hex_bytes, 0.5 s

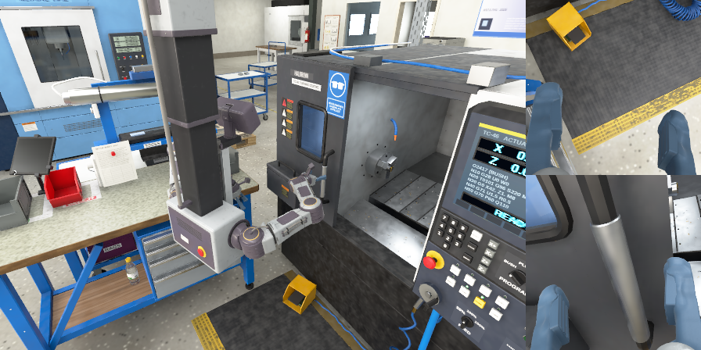R 266 731 1352, 69 10 72, 72 0 -69, 72. L -113 853 1279, 51 86 -8, -9 -4 -99, 72. Base. Camera 892, -1 47 88, 100 2 0

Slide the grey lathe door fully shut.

7F680EAC281B8027FB5DA800800800800800800000800800800
